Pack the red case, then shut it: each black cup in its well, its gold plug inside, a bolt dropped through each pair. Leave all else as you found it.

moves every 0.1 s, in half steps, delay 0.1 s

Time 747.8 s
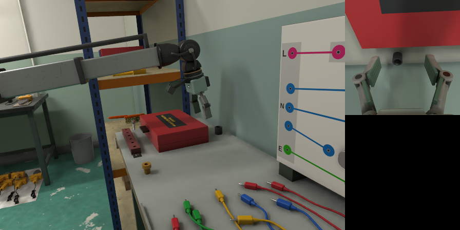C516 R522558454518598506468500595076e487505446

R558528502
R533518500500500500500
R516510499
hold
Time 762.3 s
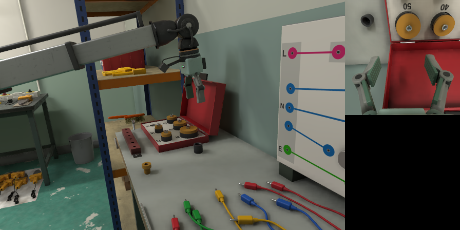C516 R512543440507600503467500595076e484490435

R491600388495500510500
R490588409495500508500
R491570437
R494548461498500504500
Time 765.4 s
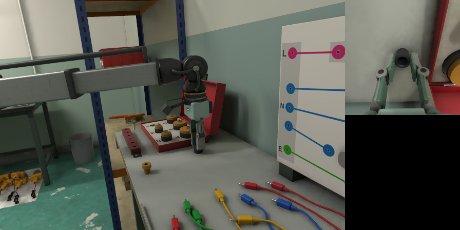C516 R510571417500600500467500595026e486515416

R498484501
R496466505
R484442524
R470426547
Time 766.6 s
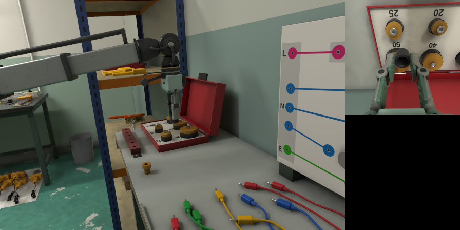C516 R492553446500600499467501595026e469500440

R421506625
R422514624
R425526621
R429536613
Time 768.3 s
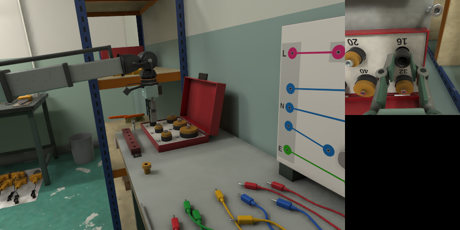C516 R471566481500600500467500595026e448510471

R500520500
R500514500
hold
hold
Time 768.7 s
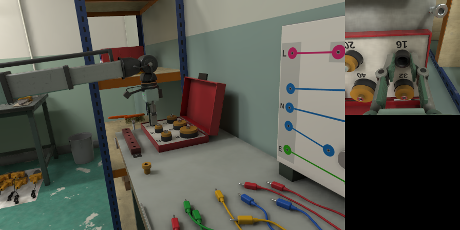C516 R471568481500600500467500595026e448513471

hold
R500500500500500500510
hold
hold
hold
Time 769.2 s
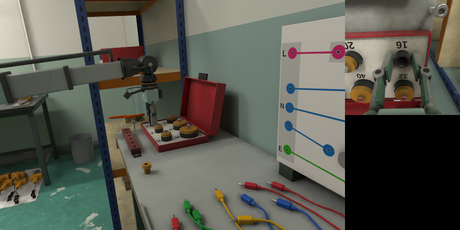C516 R471569481500600500467500595036e448513471

R500498500
R500486500
R498472497
R492462476
R486458447
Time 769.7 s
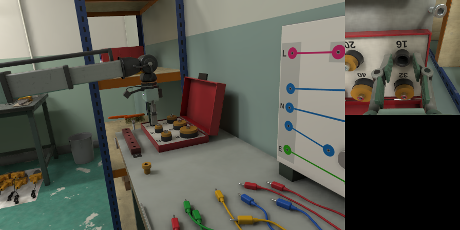C516 R471567481500600500467500595036e448512471

R482462412
R482468381
R488476361
R496484351
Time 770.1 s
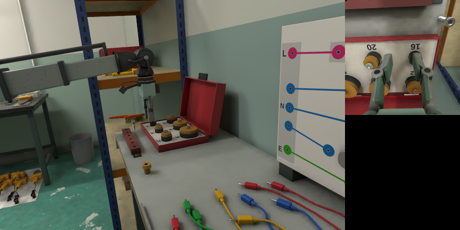C516 R469561470500600500467500595036e445507462

R504488349
R510492347
R513494348
R516496348
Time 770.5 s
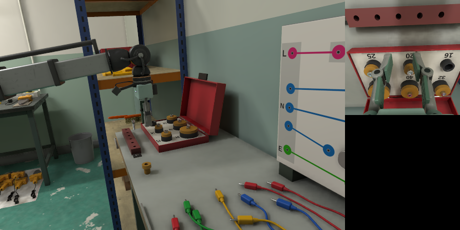C516 R469559448500600500467500595036e444505442

R518500347
R518502347
R515506347
R513508348
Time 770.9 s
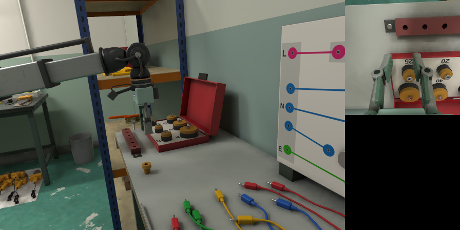C516 R471559428500600500467500595036e446505422

R511512352
R508516358
R505518381
R503520406
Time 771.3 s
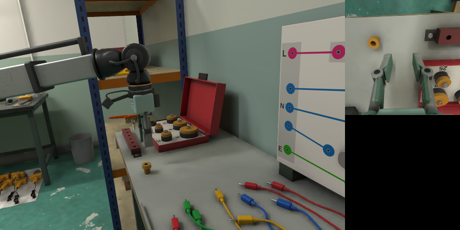C516 R473561403500600500467500595036e448506403

R502520440
R501518464
R501512483
hold
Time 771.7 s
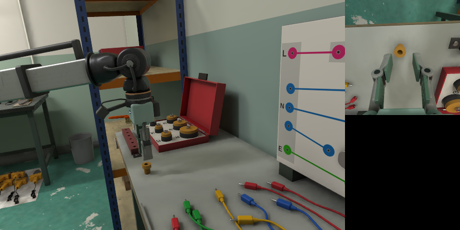C516 R473563391500600500467500594036e449509393

hold
hold
hold
R500510500
R500518500
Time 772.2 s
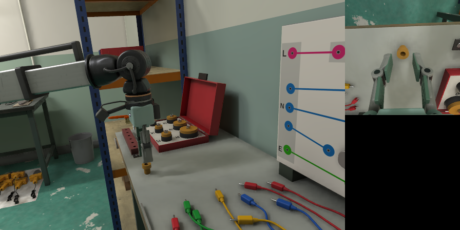C516 R473564390500600500467500595036e449509392

R500528500
R500532500
R500528500
R500522500
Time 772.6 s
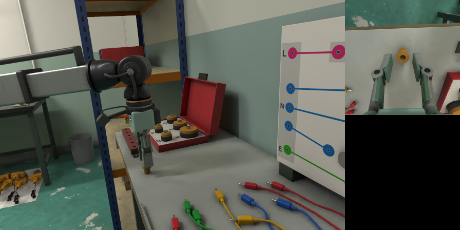C516 R473567390500600500467500595036e449512392

R500514500
hold
hold
hold
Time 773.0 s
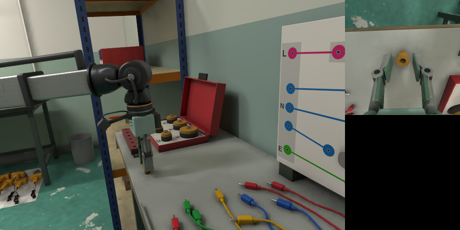C516 R473570390500600500467500595036e449515392

hold
R500500500500500500464
hold
hold
hold
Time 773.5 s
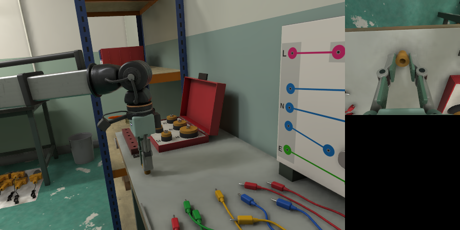C516 R473570390500600500467500595023e449515392

R499492503
R499474506
R495456529
R488444564
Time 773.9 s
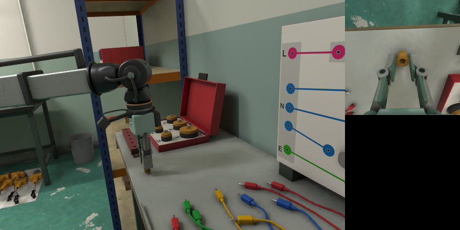C516 R473569390500600500467500595023e449514392

R482444603
R480450633
R480462649
R483472657
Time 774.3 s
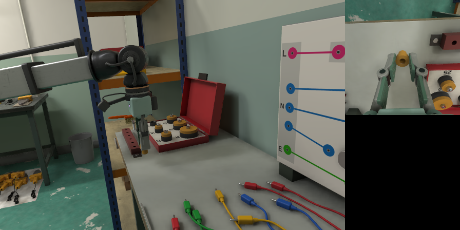C516 R471561405500600499467501595023e446507403

R485478661
R486484662
R491488662
R494492664
